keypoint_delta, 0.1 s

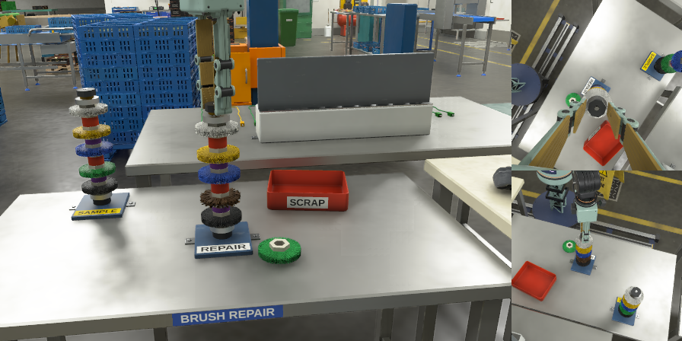R -83 191 923, 0 100 0, -49 0 87, 54. Camera 505, -1 35 94, 100 2 0

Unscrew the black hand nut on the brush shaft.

R500500501475500491523500508
